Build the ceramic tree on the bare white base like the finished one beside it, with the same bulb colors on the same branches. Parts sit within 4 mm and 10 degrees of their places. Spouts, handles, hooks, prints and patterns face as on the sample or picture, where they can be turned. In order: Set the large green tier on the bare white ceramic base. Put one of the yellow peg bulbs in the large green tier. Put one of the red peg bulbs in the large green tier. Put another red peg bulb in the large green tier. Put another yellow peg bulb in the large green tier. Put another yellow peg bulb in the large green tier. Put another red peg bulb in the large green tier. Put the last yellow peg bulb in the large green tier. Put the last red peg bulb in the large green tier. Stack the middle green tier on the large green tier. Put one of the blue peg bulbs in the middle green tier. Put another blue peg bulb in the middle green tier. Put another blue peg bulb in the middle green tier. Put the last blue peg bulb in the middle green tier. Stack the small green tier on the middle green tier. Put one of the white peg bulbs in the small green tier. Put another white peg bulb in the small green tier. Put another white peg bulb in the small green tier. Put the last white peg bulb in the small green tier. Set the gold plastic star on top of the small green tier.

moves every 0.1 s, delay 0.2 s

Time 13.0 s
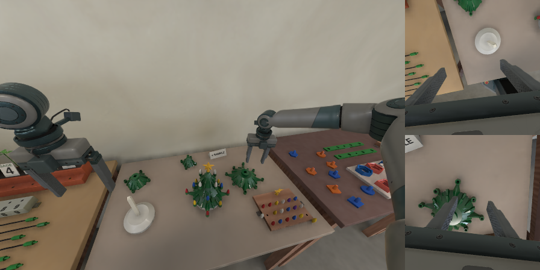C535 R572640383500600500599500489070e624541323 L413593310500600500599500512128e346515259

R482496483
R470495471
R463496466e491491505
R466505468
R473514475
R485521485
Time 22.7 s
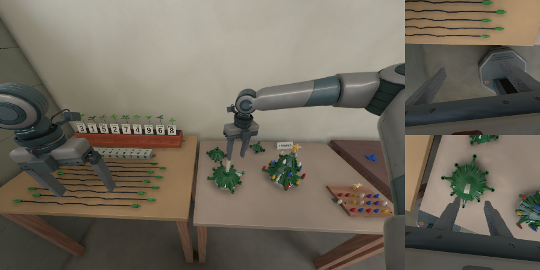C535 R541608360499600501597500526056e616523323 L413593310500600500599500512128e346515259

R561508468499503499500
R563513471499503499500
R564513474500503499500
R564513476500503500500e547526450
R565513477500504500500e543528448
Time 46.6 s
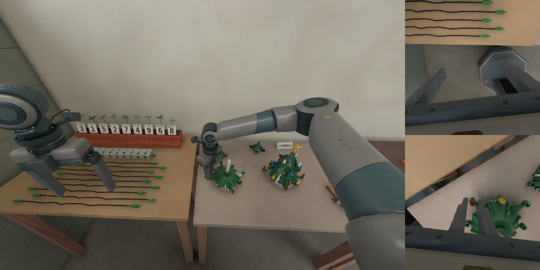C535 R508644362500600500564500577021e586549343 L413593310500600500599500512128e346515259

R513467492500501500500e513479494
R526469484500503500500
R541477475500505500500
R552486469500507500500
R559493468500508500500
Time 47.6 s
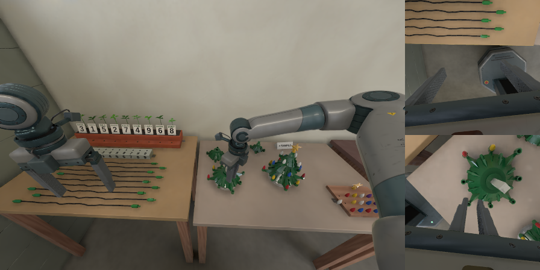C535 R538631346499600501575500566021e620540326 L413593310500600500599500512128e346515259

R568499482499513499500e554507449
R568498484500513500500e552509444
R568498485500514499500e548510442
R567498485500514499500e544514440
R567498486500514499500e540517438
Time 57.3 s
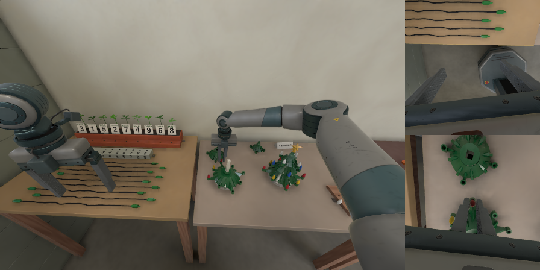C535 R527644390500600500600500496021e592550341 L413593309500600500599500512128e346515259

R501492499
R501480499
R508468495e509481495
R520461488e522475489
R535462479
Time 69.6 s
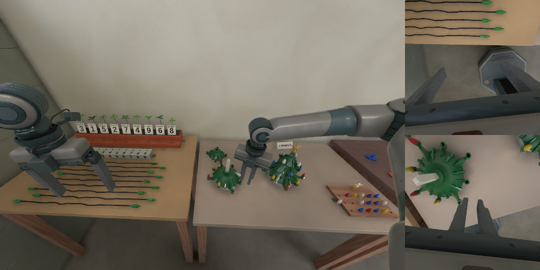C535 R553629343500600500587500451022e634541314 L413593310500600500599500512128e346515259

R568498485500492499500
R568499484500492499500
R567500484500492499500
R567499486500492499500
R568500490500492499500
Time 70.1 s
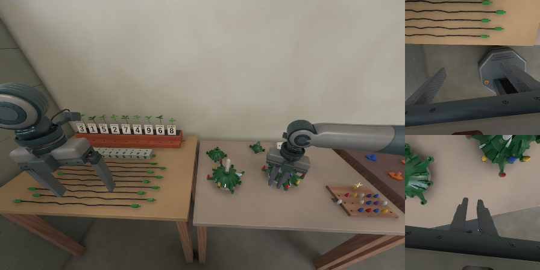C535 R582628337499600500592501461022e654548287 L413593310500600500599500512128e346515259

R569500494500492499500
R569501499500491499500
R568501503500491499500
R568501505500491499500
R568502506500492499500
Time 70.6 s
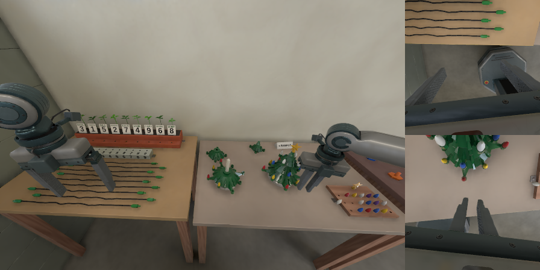C535 R611629334499600500596501473022e662556264 L413593310500600500599500512128e346515260

R569503506500492499500
R569504506500493498500
R568505506500493498500e500506489
R568507506500493499500e500505494
R567510506501493499500e500503498
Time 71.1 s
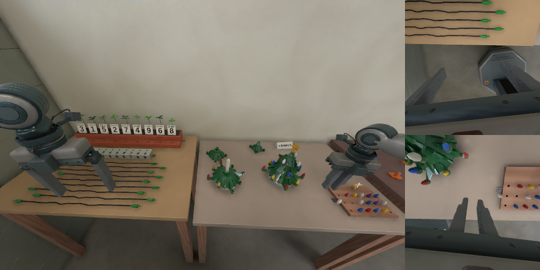C535 R640630337499600500599501484022e664559255 L413593310500600500599500512128e346515260

R566513506501494499500e499500503
R564518506501495498500e499498508
R561524506501496498500e498498514
R549534505500497498500
R535540504
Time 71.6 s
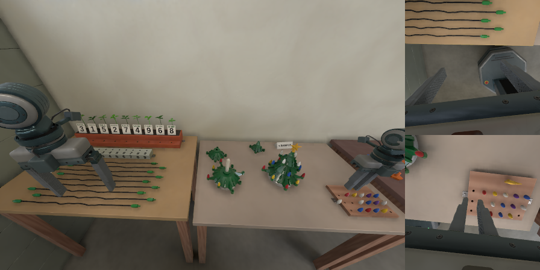C535 R668636339499600500600501493022e664560255 L413593310500600500599500512128e345515260

R519538503501499499500
R508530502501499499500
R501517500
hold
hold
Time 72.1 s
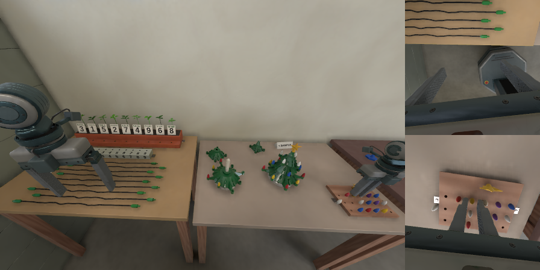C535 R680651340499600499600501496022e663559261 L413593310500600500599500512128e345515259

hold
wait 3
R498498500
hold
hold
hold
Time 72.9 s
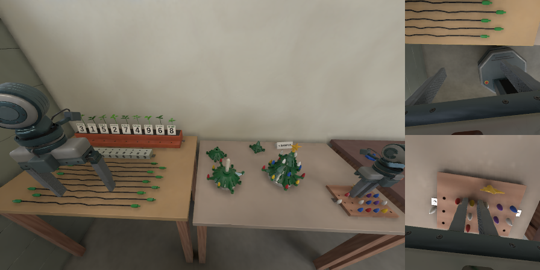C535 R680652340500600500600500496022e663560261 L413593310500600500599500512128e345515259

R499498499500500500489
hold
hold
hold
R499497499
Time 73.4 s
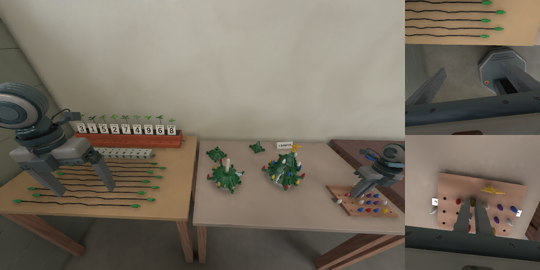C535 R680652340500600500600500496011e663559261 L413593310500600500599500512128e345515259

R498486499
R495473499
R483461498500501500500
R469456497500502500500
R454460495500504500500
R444466495500504500500
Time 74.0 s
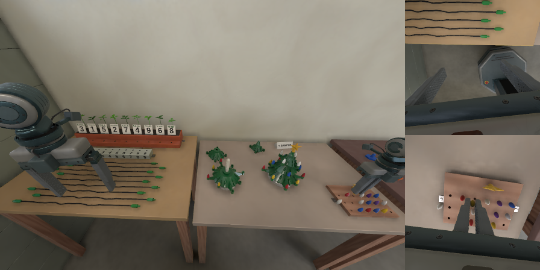C535 R675642340500600500600500495012e663560257 L413593310500600500599500512128e345515259

R438474494500505500500
R434479495500506500500
R433484495500507501500
R432486496499507501500
R431488498499508501500
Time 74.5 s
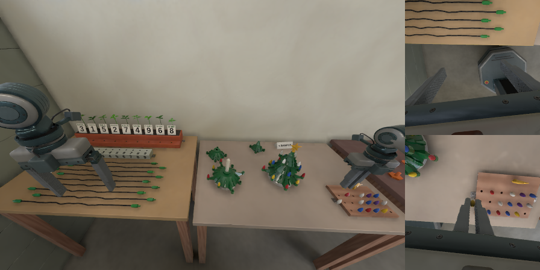C535 R650630339501600501599499487011e664559254 L413593310500600500599500512128e346515260

R430490501499508501500
R431492504500509501500
R431493507500508501500e491485539 Le500500501
R432494511500509501500
R433495514500509501500
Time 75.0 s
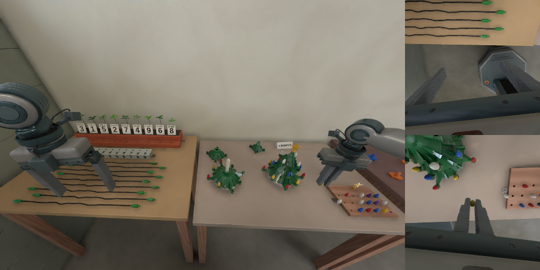C535 R621627340501600500597499475011e662556265 L413593310500600500599500512128e346515260

R433498517500509501500
R434501520500509501500e474481559
R436502523500509501500e470482560
R438503526500509501500e465482560
R439505529500509501500
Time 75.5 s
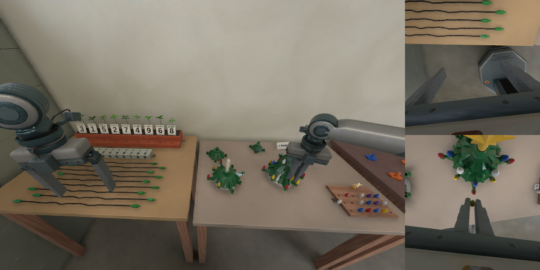C535 R593627348501600500593499462011e653548289 L413593310500600500599500512128e346515260

R441507532500508501500
R442509535501508501500
R444510537501507501500
R446511538501507501500
R447511539501506501500e448502547
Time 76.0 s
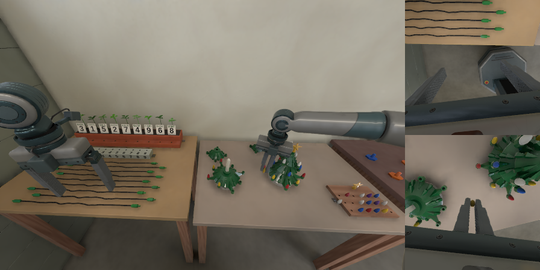C535 R569629362501600499587499451011e635544313 L413592310500600500599500512128e346515259

R447512539501506500500e446503544
R449512538501505500500e445503540
R457510533501504500500e452505532
R467507525501503501500e465508522
R481503514e478504513
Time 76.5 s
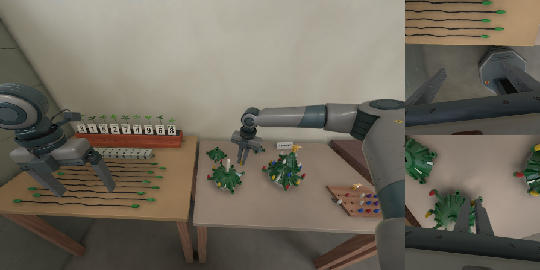C535 R547635378501600499583499444011e613545331 L413593310500600500599500512128e346515259

Re490503506
hold
R501499500
hold
hold
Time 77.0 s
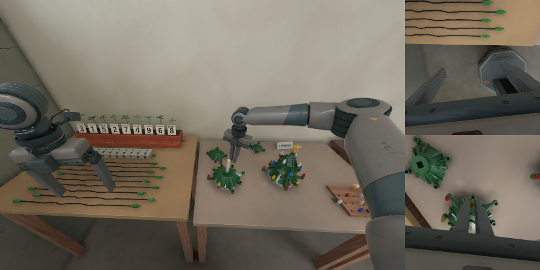C535 R542636382500600500582500443011e608546334 L413593310500600500599500512128e346515259

hold
hold
R502499498
hold
hold
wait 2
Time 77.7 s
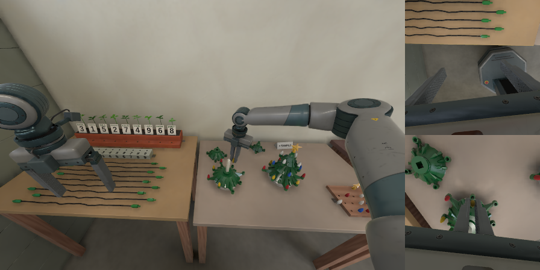C535 R542636382500600500582500443011e609546333 L413593310500600500599500512128e346515259

R500506500
R500513500
R501518499
R501518499
R501515499
R500511499
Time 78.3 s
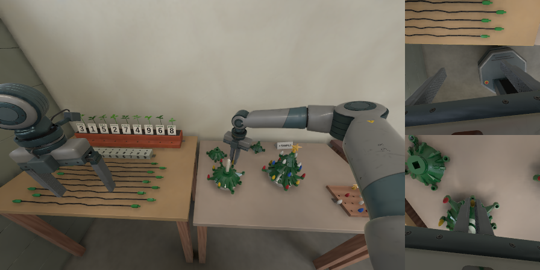C535 R542641382500600500582500443011e609549334 L413593310500600500599500512128e346515259

R500506499
R500503499
hold
hold
hold
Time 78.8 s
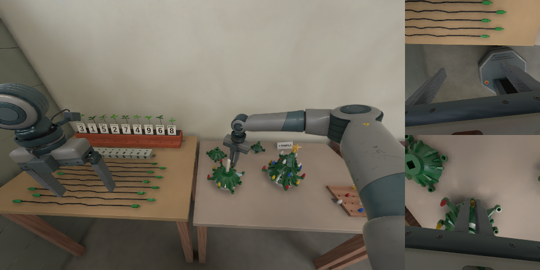C535 R542645382500600500582500443011e608551334 L413593310500600500599500512128e346515259

R501499499500500500510
hold
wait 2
R500497499
R500485499
R502472498
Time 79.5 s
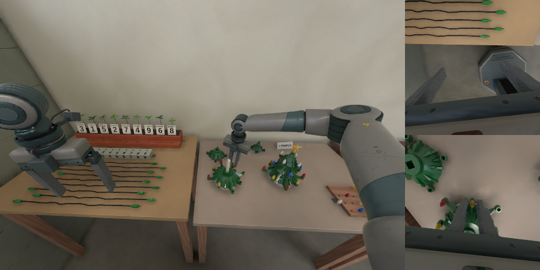C535 R542644382500600500582500443021e608551334 L413593310500600500599500512128e346515259

R511462491500499500500
R523460481500498500500e525479483
R537468469500497500500e539482473
R547479461500495500500e547489466
R552490456499494500500e552497460
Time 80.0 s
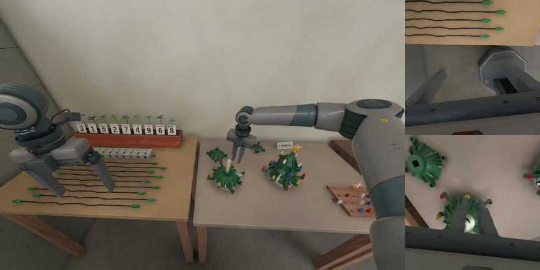C535 R548631377500600500583500444021e616543329 L413593309500600500599500512128e346515259

R554497455499493500500e551502457
R556501456499492499500
R557503457500492499500
R558503459499491499500
R560503462499491500500
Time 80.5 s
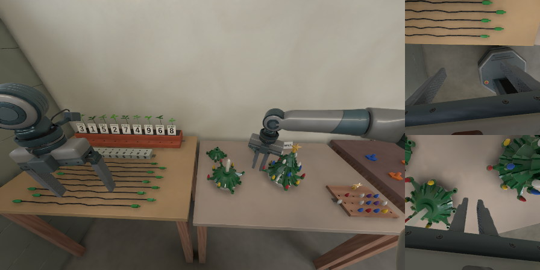C535 R571629359500600501588500453021e638544309 L413593310500600500599500512128e346515259

R562503466499491500500
R564504469500491500500
R565504473500490499500
R566503476500490499500
R567503481500490499500
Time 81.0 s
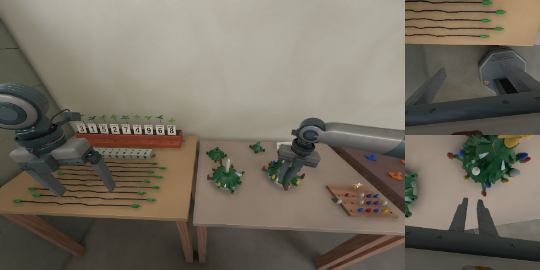C535 R597631345499600500594501466021e656551283 L413593310500600500599500512128e346516259

R568503484500490499500
R569504488499490499500
R570503492499491499500
R570503497500491499500
R570503500500492499500
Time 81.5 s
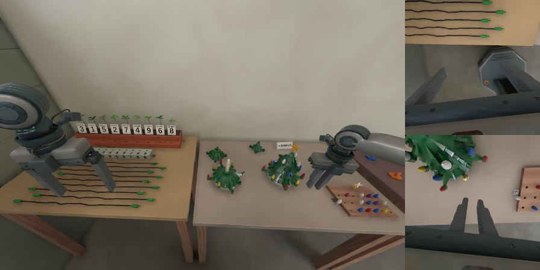C535 R626633339499600500598500480021e663558262 L413593310500600500599500512128e345516260

R570505502500492499500
R569507503500493499500
R568512504501493499500
R564519504501494499500
R552529504
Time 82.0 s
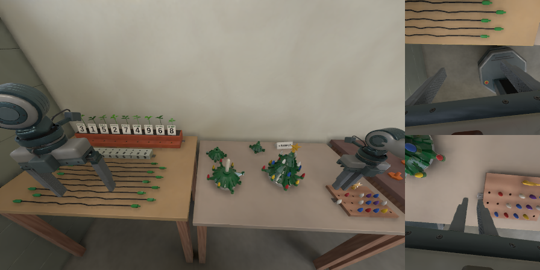C535 R656636339499600499600501491021e664559255 L413593310500600500599500512128e345515260

R537537503500497499500
R521537502
R509530501
R502518500
hold
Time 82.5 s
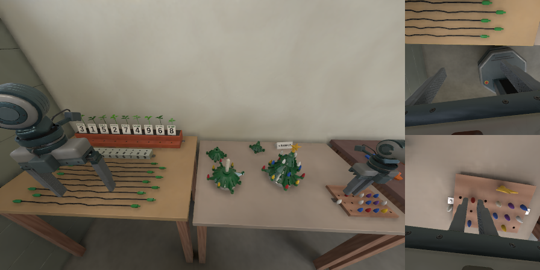C535 R672650341499600499600501496021e663559259 L413593310500600500599500512128e345515259

hold
hold
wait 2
R498499499
R497498499
hold
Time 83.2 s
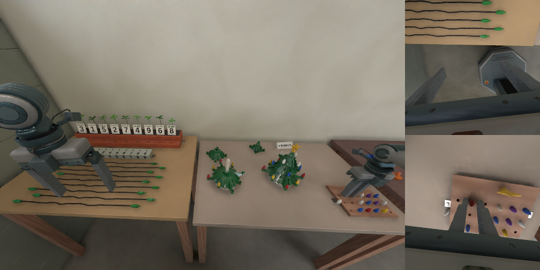C535 R672653341500600500600500496021e663560260 L413593310500600500599500512128e345515260

hold
hold
R499499499500500500489
hold
hold
hold
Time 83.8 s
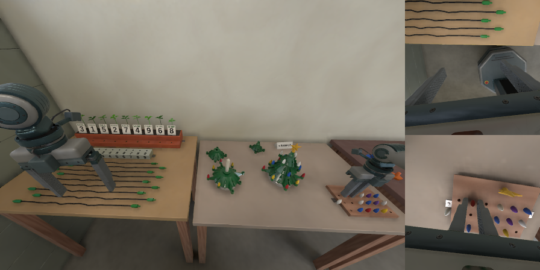C535 R671652341500600500600500496011e663560260 L413593310500600500599500512128e345515260

R499496499
R498486499
R493473500
R478465500
R460463500
R445467500
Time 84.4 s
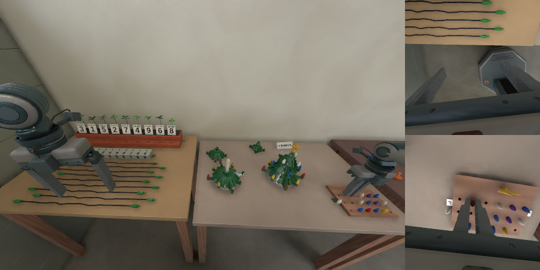C535 R670647341500600500600500496012e663559258 L413593310500600500599500512128e345515259

R436472500
R432477500500500500500
R430480500
R429482500
R429484499
